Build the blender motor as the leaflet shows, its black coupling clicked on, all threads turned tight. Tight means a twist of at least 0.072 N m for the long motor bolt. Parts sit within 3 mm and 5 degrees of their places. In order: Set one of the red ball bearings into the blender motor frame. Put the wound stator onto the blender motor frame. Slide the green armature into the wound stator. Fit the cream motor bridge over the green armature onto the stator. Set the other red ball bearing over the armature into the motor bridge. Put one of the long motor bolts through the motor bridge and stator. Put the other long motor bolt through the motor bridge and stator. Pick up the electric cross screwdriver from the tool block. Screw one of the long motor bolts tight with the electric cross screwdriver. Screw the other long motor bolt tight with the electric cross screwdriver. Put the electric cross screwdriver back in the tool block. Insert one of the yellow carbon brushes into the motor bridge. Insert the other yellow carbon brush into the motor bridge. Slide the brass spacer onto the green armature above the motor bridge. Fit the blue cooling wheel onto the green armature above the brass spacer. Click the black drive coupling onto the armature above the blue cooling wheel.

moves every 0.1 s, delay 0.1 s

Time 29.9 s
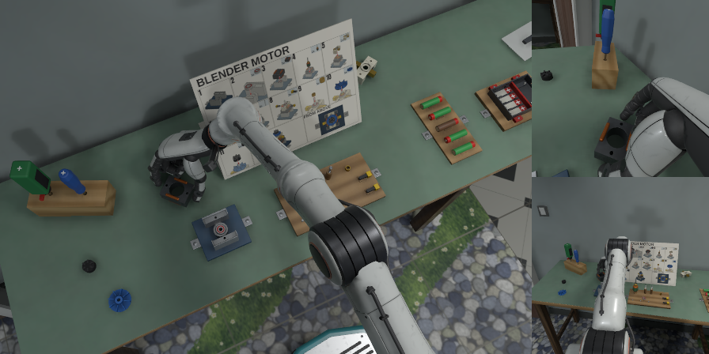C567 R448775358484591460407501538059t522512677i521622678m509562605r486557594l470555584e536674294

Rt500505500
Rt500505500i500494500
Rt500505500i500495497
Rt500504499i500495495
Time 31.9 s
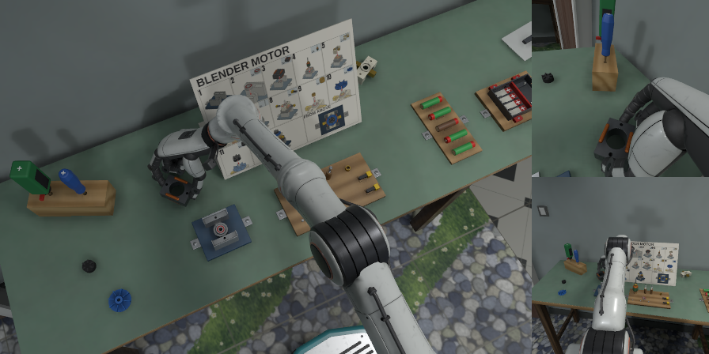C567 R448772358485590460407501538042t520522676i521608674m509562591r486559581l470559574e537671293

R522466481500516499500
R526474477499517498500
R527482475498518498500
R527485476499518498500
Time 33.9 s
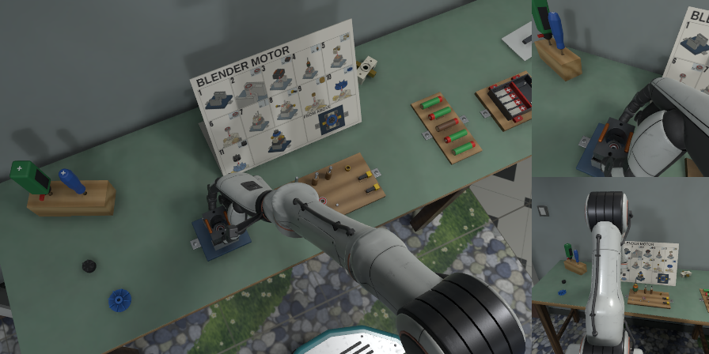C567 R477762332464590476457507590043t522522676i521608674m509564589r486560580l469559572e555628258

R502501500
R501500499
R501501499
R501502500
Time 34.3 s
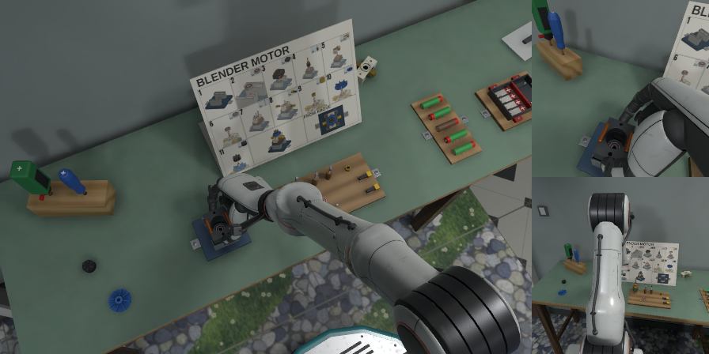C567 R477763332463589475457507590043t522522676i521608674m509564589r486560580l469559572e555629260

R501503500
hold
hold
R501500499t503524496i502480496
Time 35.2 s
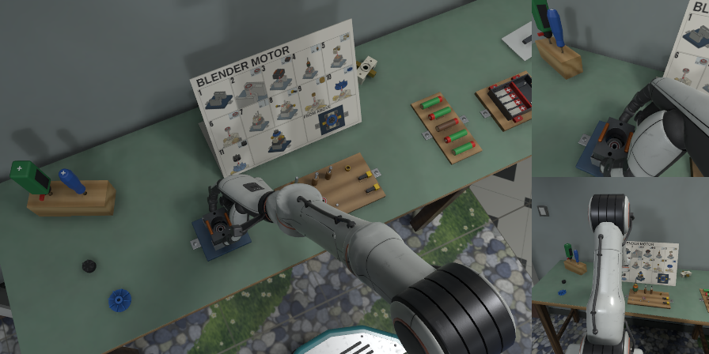C567 R478765332463589475457507590046t523520677i521611675m509564589r486560580l469559572e554629261

Rt500494501i500506502m500499503r500499502l500499502
Rt499494500i500508501m500499508r500496504l500499504
Rt499497500m500497510r500498508l500498504
Ri500503500m500498510r500499506l501498508
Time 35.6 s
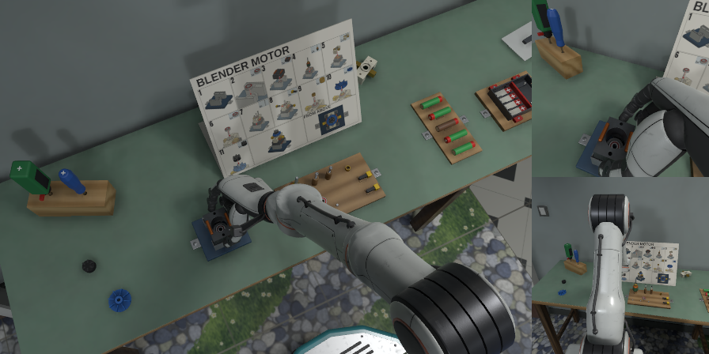C567 R478765332463589475457507590052t522516677i521615678m509563590r486560581l469559573e554629261

Rm500500508r500500504
Rm500501506r500500503l500500504
Rr500500503l500500502
Rr500500503l501500502
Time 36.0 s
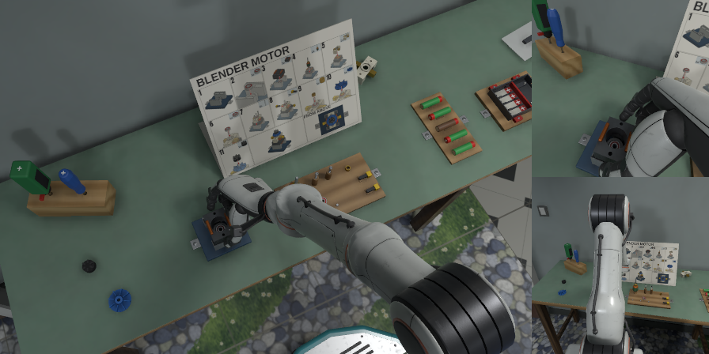C567 R478765332463589475457507590055t521514677i521619678m509561604r486557588l469556582e554629261

Rr500500503
Rr500500503l501499501
R501497500l500499501
R503492501
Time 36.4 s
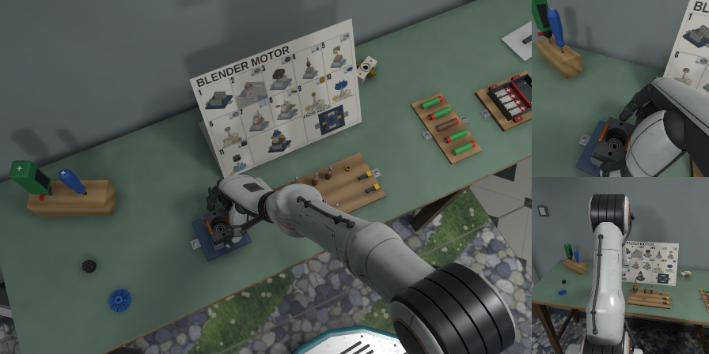C567 R478765332463589475457507590055t521514677i521619678m509562605r486557593l470556584e554629261

R506485502
R509481502
R509480503500499500500
R508482503
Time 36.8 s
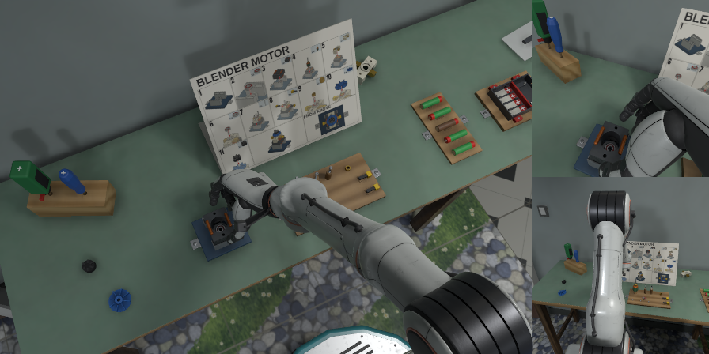C567 R480758333462589475457507590055t521514677i521619678m509562605r486557593l469555584e557627258

R506486502
R504492500
hold
hold
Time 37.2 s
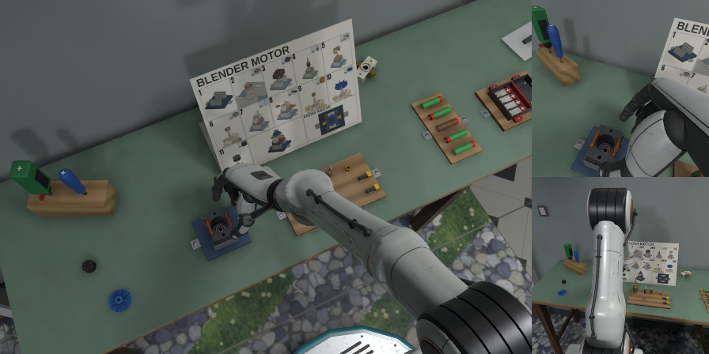C567 R482754334463589475456507590055t521514677i521619678m509562605r486557593l469555584e559625255

hold
R503490500501501502500t500506500i500496500
R506481501502501503500t500509496i500490493
R515475504502502505500t500512487i500489490
R524473508502504506500t501511482i501489483
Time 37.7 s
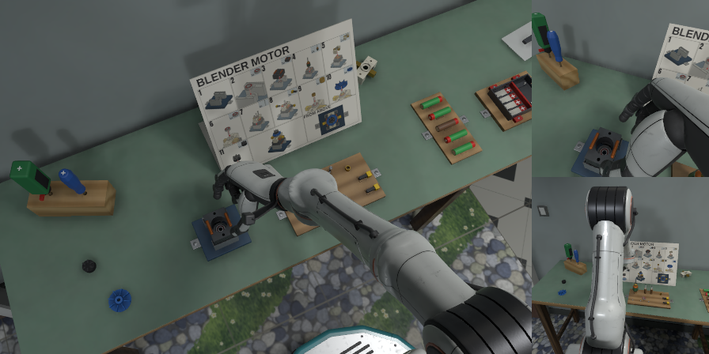C567 R483750334460589476457505590047t522519676i521614677m509562605r486557593l469555584e561624253

R533476511501507507500t500505487i502489484
R539481513500508507500t501503491i502490489
R543488515500508508500t502507495i502490496
R543493516500509508500t502512496i501494499
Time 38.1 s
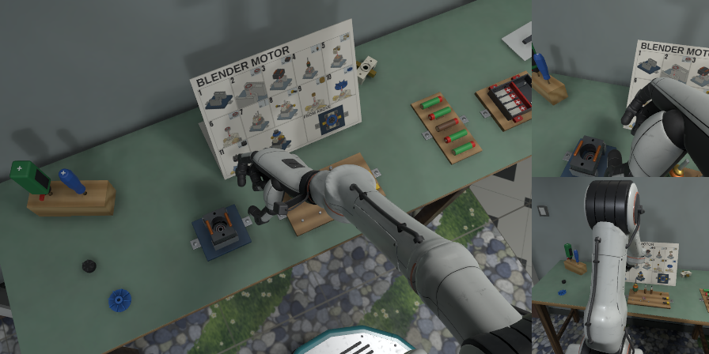C567 R496739340450585483465499594029t522530659i523599657m509562605r486557593l469555584e568621247

R544497516499509507500i501495500
R544501516499509507500i500496500
R542507517499510507500
R540512516499509506500
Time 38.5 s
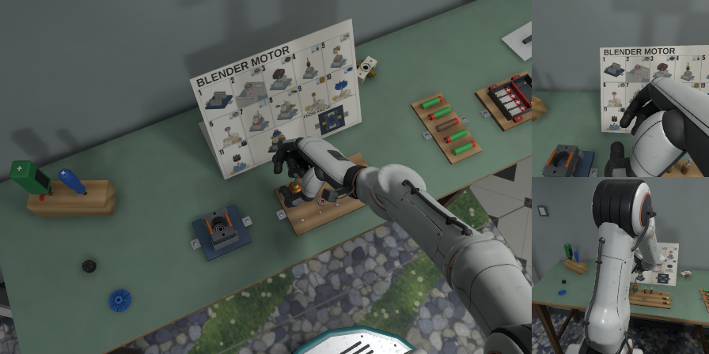C567 R514737348438578490479496598014t524541655i525592657m509562605r486557593l469555584e574621248

R533518514498507505500t500501500
R525522512497506504500
R512524508497504503500t500497499
R502523503497502502500t500501498i501496498m500500499r500500499l501500499
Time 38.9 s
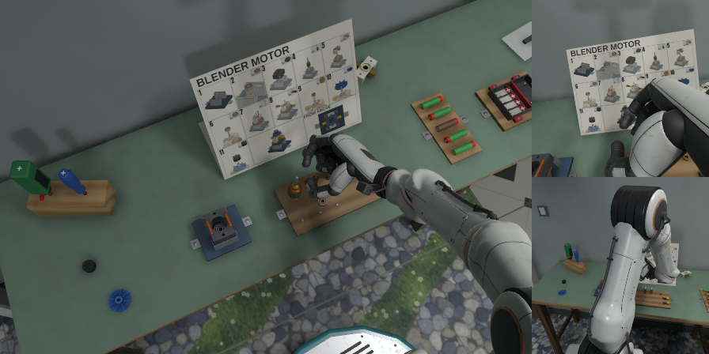C567 R528744355431572495491497600012t524543655i525590657m509562605r486557593l469555584e578624257

R496518500t500501500i500499500m500500501r500500501l501500500
R495511499
R497505499t500501501r500500501
R499501499
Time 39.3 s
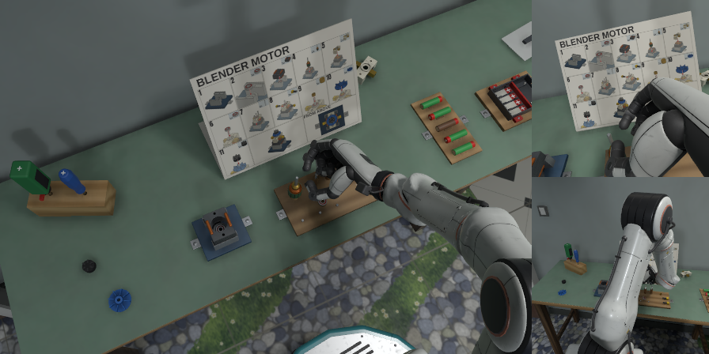C567 R528753356429570494492500600011t524543654i525589657m509561605r486557594l470555584e578628265

hold
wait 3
R500499499
R499498499
hold
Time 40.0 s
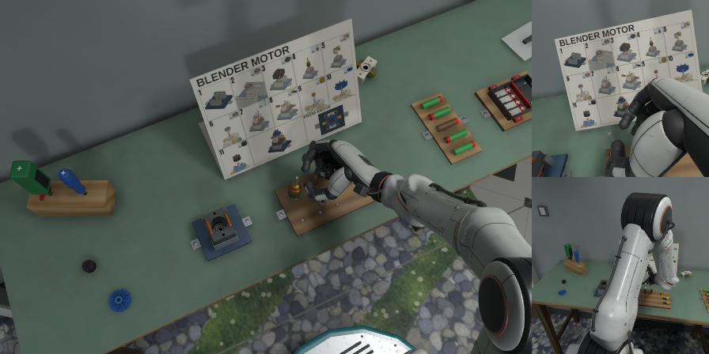C567 R527753356430571495492500600011t524543655i525589657m509561606r486557594l470555584e578628265

R500499499
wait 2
R497506499
R493512499
R491514499
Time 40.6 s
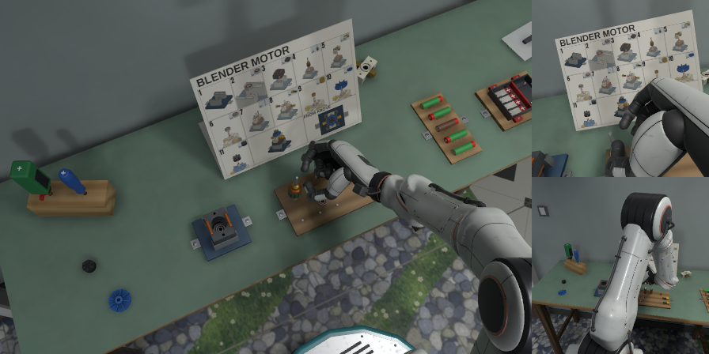C567 R527754356430571495492500600011t524543655i525589657m509561606r486557594l470555584e577628266

R491514498
R492511498
R494508499
R498503499
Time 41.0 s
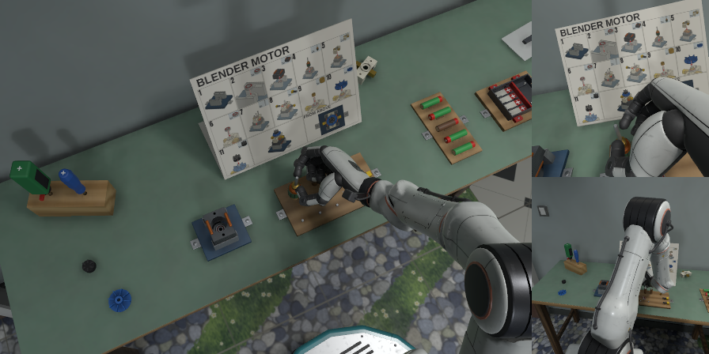C567 R523760355430571494492500600011t524543655i525589657m509561606r486557594l470555584e576631270

R500501499
hold
hold
Rt500505500i501494500
hold
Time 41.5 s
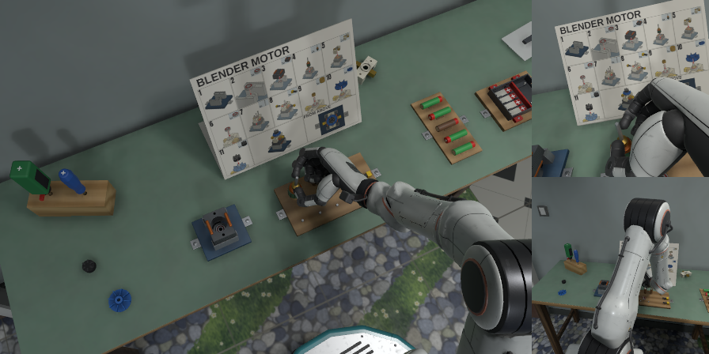C567 R522761355430571495492500600011t524543655i525589657m509561606r486557594l470555584e575632271

hold
Rt500503500i500494500
Ri500494500
Rt500502500i501494500
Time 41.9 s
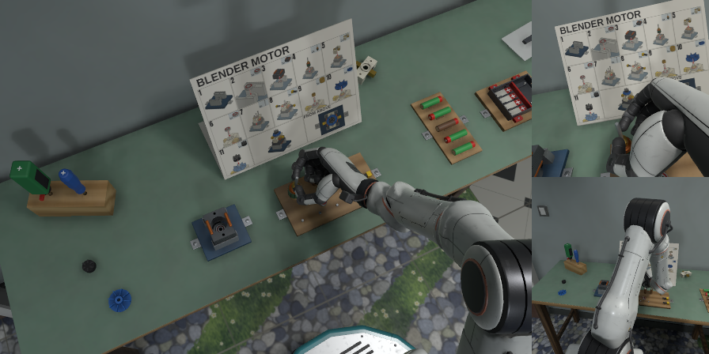C567 R522761355430571495492500600002t524548655i526583657m509561606r486557594l470555584e575632271

Rt500504500i501494500
Rt500504500i501495499
Rt500500499i500499499
Rt501503498i501496497m500500499r500500499l500500499
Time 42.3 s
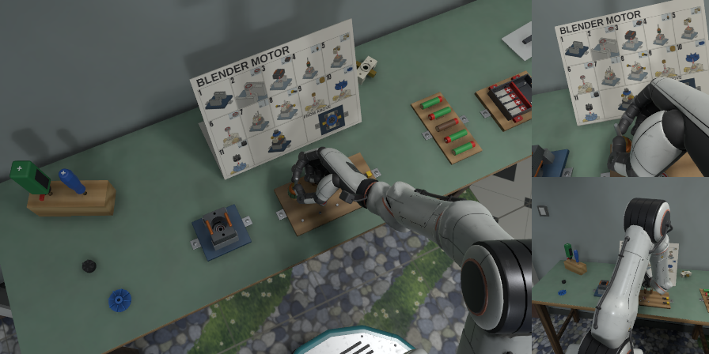C567 R522761355430571495492500600000t524551655i526577658m509561606r486557594l470555584e575632271

Rt501507496i501492495m500500495r500500496l500500497
Rt502510495i502489494l501500496
Rt501510496m500500495r500500496l501501496
Rt501510496m500500495r500500496l501501496
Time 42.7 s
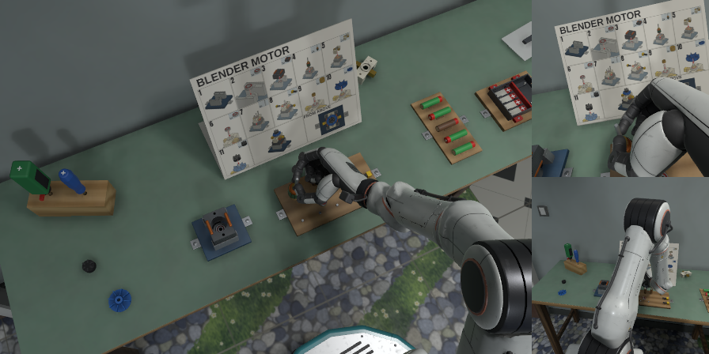C567 R522761355430571495492500600000t524552654i526576656m509562602r486557591l470555582e575632271

Rr500500496
Rm500500496r500501496l500501497
Rm500500496r499501496l500501497
R500493499
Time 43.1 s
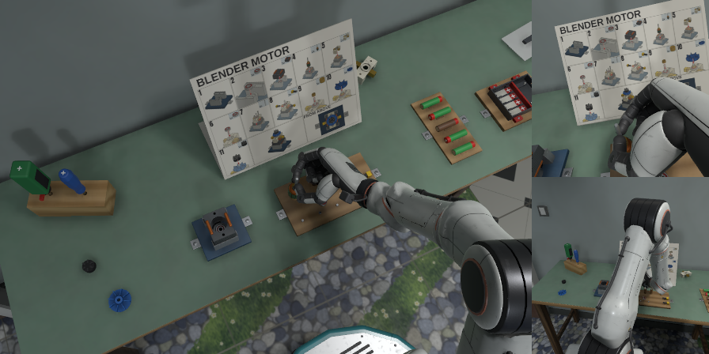C567 R522761355430571495492500600000t524552654i527576657m509562597r486557586l470557578e575632271

R500482499t502510496m500500496r499501496l500501497
R494470496501497501500m500501496l500501497
R483463490503494501500
R470464484503490501500m500502498r500502498l500501498
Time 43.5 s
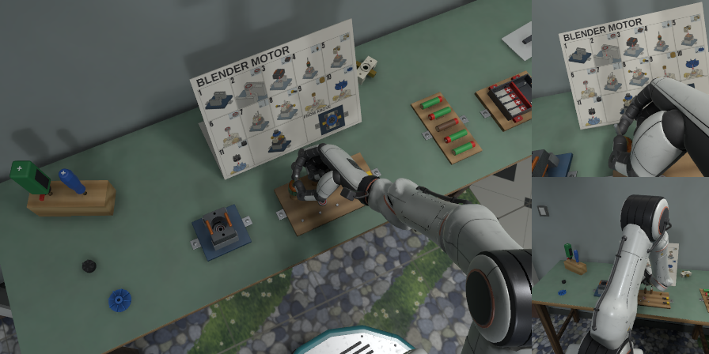C567 R521755355429570494491500600000t524553654i527576657m509562591r486558582l469558574e575629266

R461470480502487501500
R457477479501486500500
R455480479500485500500m500500499r500502499
R453484478499484500500
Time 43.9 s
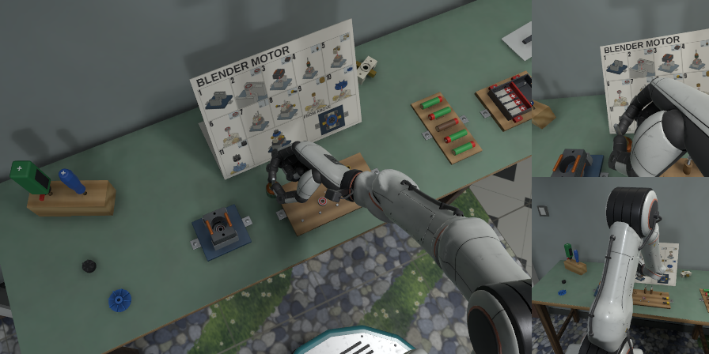C567 R505742346431570484474496597000t524553654i527576657m509564589r486560580l469559572e572624257

R452488477499484500500
R454494478499485500500
R456502479498486499500
R466513484497489499500
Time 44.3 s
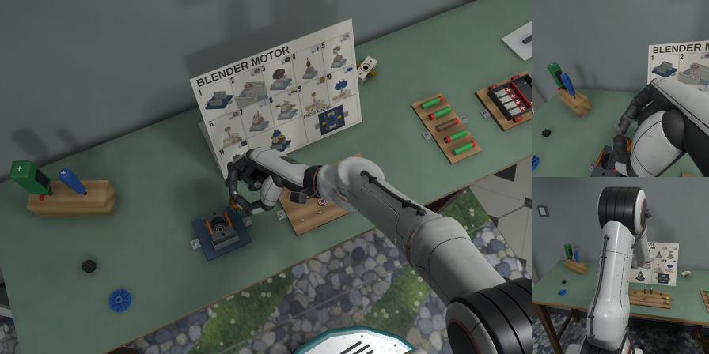C567 R487737337436571469455498589000t524553654i527576657m509564589r486561579l469559572e566625257

R482523492497494500500
R496525498498498500500
R501521500
R502513500
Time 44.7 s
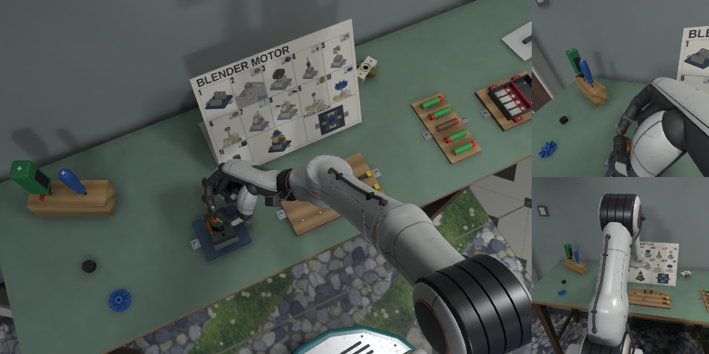C567 R475746331443570458442503582000t524553654i527576657m509564589r486561579l469559572e560630265

hold
R501499499
hold
hold
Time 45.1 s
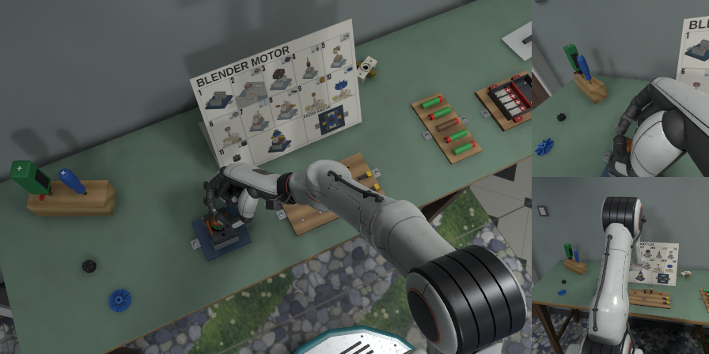C567 R475750331443570458443502582000t524553654i527576657m509564589r486561579l469559572e559631267

R501500500
R501501500498501501500
R501502500
hold
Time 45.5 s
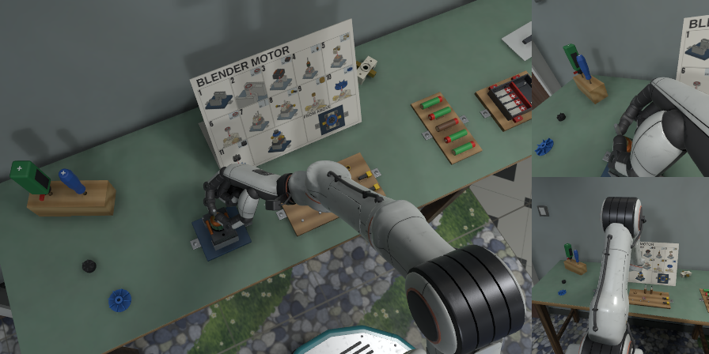C567 R475750331442570458443502582000t524553654i527576657m509564589r486561579l469559572e559632267

R501501499
R501502499
R501502500
R501502500
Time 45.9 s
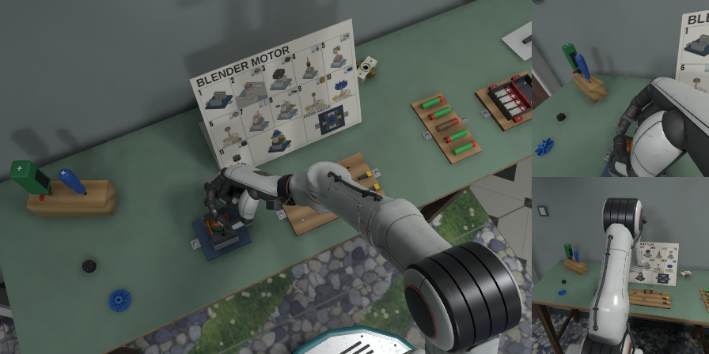C567 R475752331442569457444503582000t524553654i527576657m509564589r486561579l469559572e559632268

R501503499
R501504499
R501504499
R501503500
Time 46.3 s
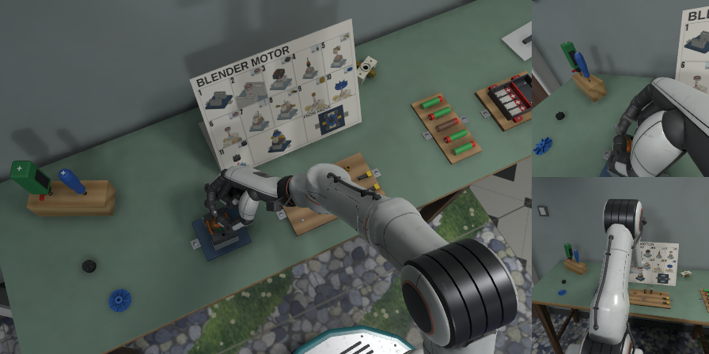C567 R475754331442569457444503582000t524553654i527576657m509564589r486561579l469559572e558633270

R501503500
R501504500
R501504499
R501503499
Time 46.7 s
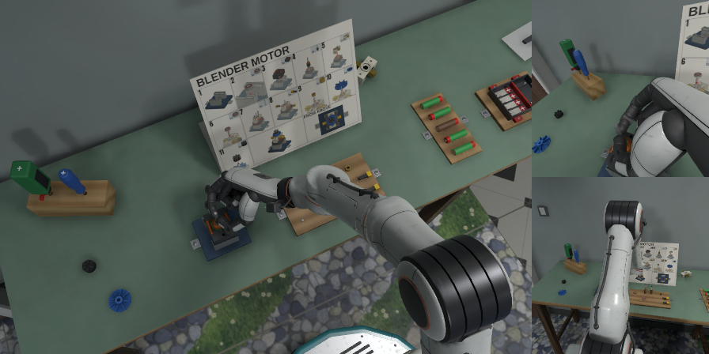C567 R475756331442569457443503582000t524553654i527576657m509564589r486561579l469559572e558634271

R501503499
R501503499
R501504500
R501504500
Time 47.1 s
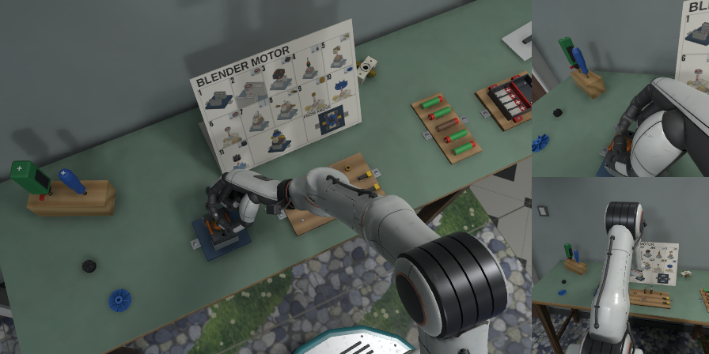C567 R475758331442569457444503582000t524553654i527576657m509564589r486561579l469559572e557635272

R501502500
hold
hold
R500500499t502507497i501492496
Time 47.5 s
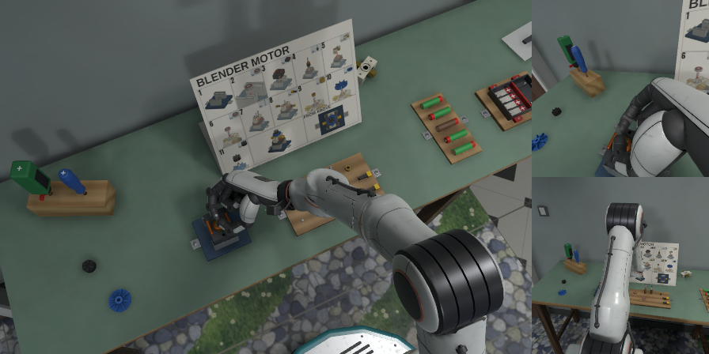C567 R475759331442569457444503583000t524553654i527576657m509564589r486561579l469559572e557636273

Rt501502499i500497499
Rt500499500i500501500
Rt500499500
Rt500498500i500502500
Rt500498500i500502500
R501499499t500494500i499508500m500499503r500499502l500499502
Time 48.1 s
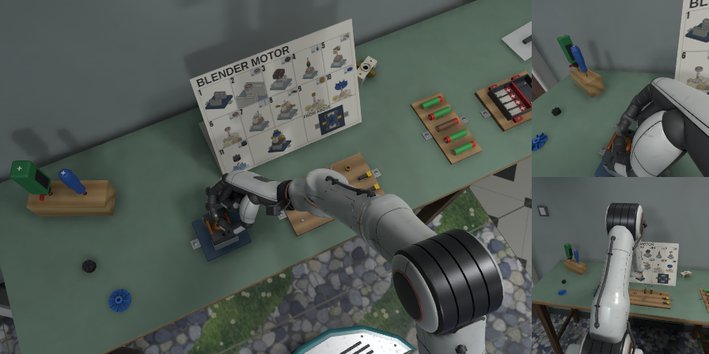C567 R475760331442569457444503583000t524550654i526578657m509564589r486561579l469559572e557636273

Rt500492500i499511499m500499508r500500505
Rt500494500m499498512r500497508l501497507
Rt500499500i499504500m499498510r500498504l501498505
Rm500500508r500496506l501498508
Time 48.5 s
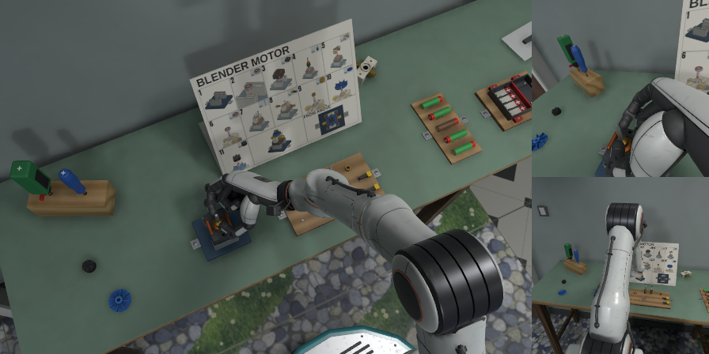C567 R475760331442569457444503583011t524543654i525588656m509562598r486559586l469557577e557636273

Rm500500503r500498507
Rm500501503l501499505
Rr500500503
Rm500500502r500501501
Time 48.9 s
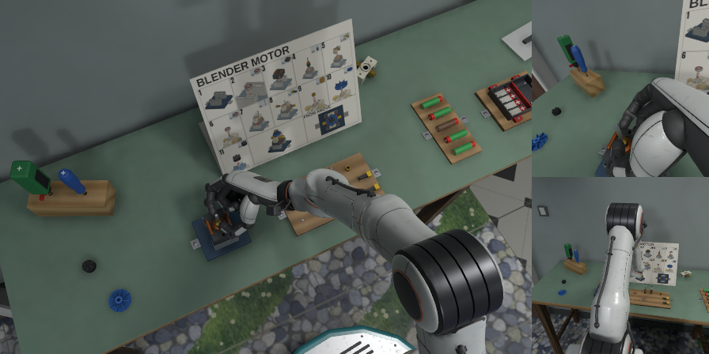C567 R475760331442569457444503583009t524545654i525589657m509561603r486557592l469555583e557636273

Rl500500501
R501498500m500500501
R506492503
R511486506
R513485507
R511488506
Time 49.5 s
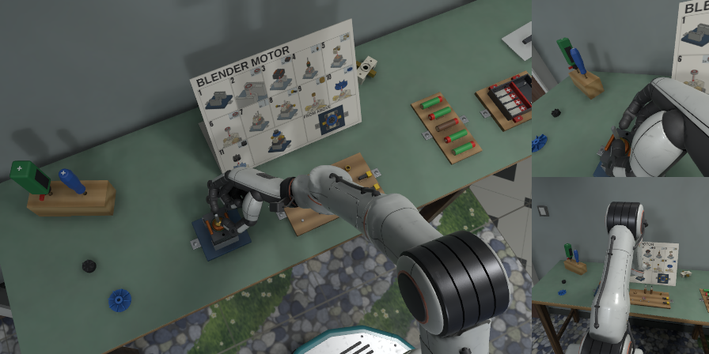C567 R477757332441569457444503583009t524545654i525589657m509561605r486557593l469555585e559635272

R507492504
hold
hold
hold
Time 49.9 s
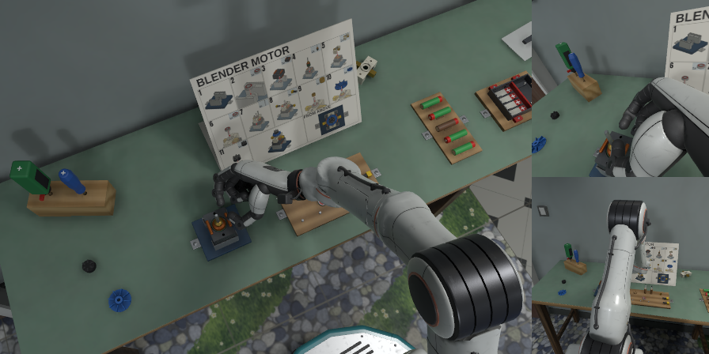C567 R480753334442569457444503583009t524545654i525589657m509561605r486557593l469555585e561634271

hold
hold
R501499499
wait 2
R502486500501500500500t500497500i499503499
R503471500503502501500t500492500i499508499
R505458502506504502500t499487503i498513502
R508454504507504502500t496484512i497516513
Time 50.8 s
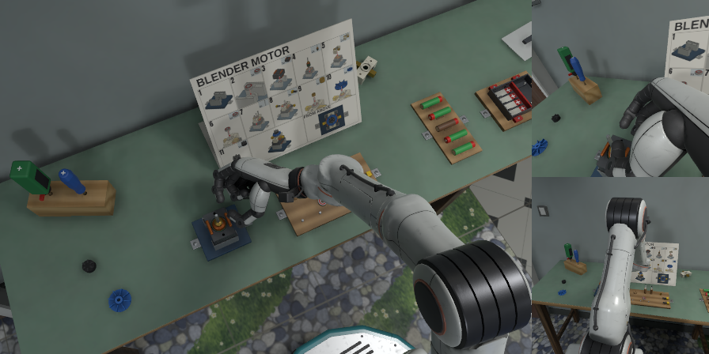C567 R481750335441569458444502583011t524543654i525590656m509561605r486557593l469555585e562631267

R513451509507506501500t497485518i498513520
R517451513507507502500t501483518i499516517
R520453517507508502500t502483511i500512508
R523458520506509502500t500488504i500511502
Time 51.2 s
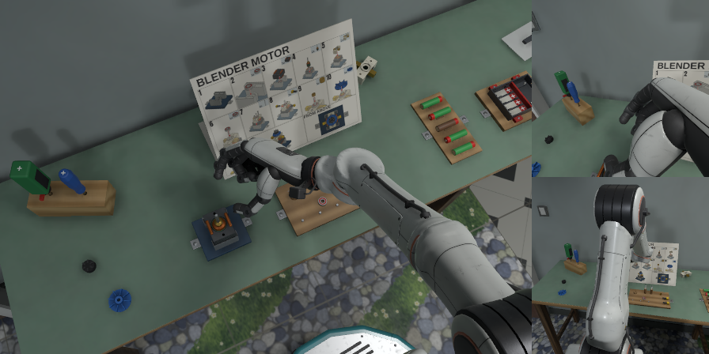C567 R486727340435572474453490588044t521521672i521612676m509562605r486557593l469555585e568623252

R526461523505510502500t500494501
R528465526505510502500t499498500
R531469529504511502500t499499500
R533474530503511501500i500501500
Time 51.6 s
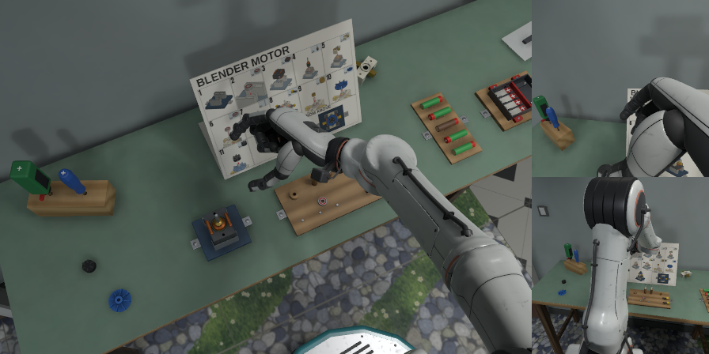C567 R496709351431571490467481592061t522510677i521623678m509562605r486557593l469555585e572619242

R534477532503512501500
R534480533503512502500
R534485534502511502500
R535488536501512501500
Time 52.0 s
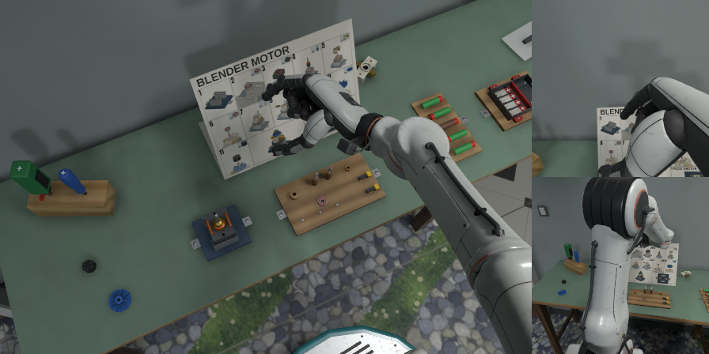C567 R511699366429570505484477596062t521509677i521623678m509562605r486557593l469555585e575619241

R536491535500512501500
R537494536500512502500
R536498536500511502500
R536500537500512501500
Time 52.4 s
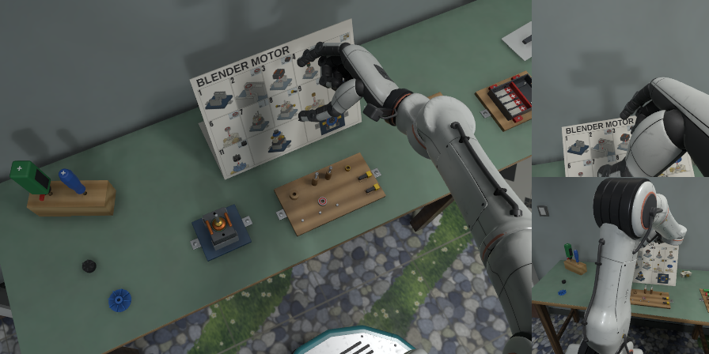C567 R525695381429568516499476597062t521509677i521624678m509562605r486557593l469555585e577620246

R536503537500512501500
R535506536500511502500
R536510537499511502500
R534512537499510502500
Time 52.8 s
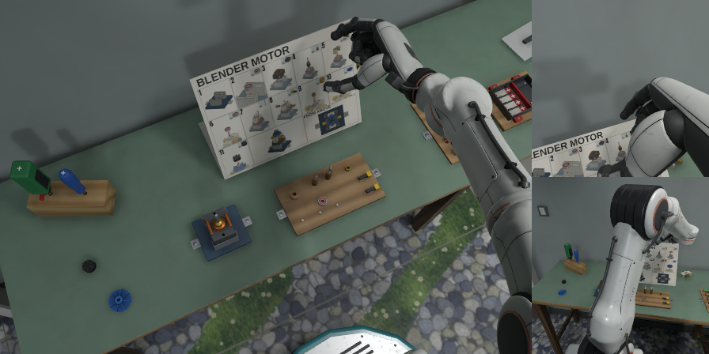C567 R543696400431566528518478596062t521509677i521624678m509562605r486557593l469555585e579624256

R533515535499510502500
R533518535499510502500
R532522534499510502500
R530525533499510502500
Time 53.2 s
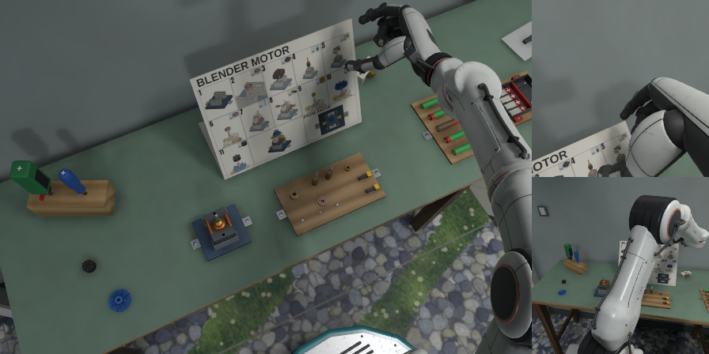C567 R558703417433565535531482593062t521509677i521624678m509562605r486557593l469555585e583630269

R528529532498509502500
R526531530498508502500
R524535528498508502500
R523539526498508502500
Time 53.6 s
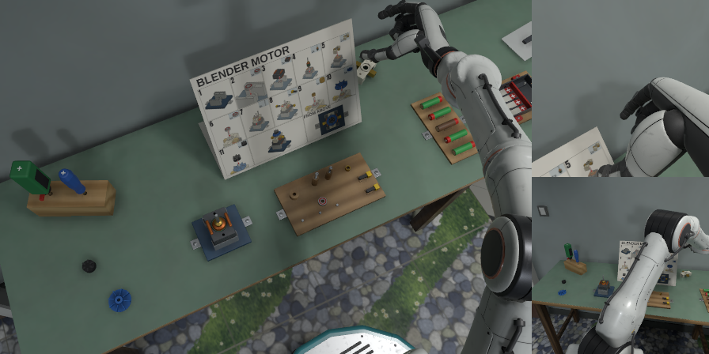C567 R571716432435564541543486589062t521509677i521624678m509562605r486557593l469555585e587641282

R519542523498508501500
R517545521498507501500
R513548518497506502500
R510550515497506502500
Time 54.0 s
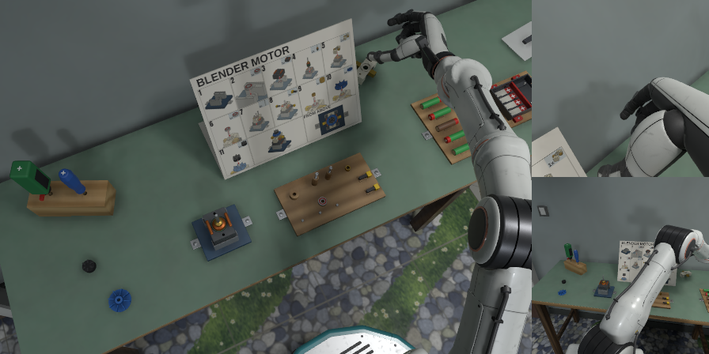C567 R580734443438564544552491585062t521509677i521624678m509562605r486557593l469555585e590655293

R505549512497505502500
R502547509497505501500
R500540505497504501500
R498534502498503501500
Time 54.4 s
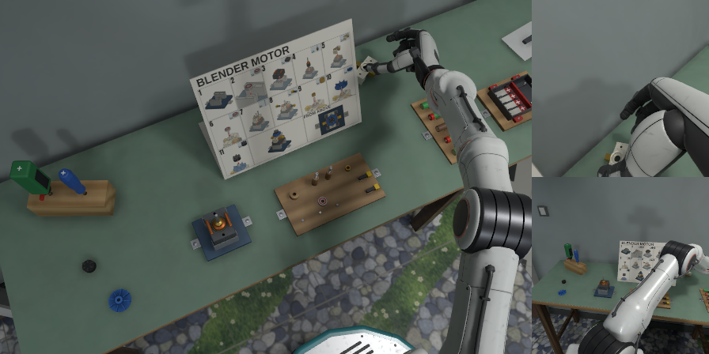C567 R584753449438565545557497582062t521509677i521624678m509562605r486557593l469555585e591669301

R496524502
R495516502
R497508501
hold
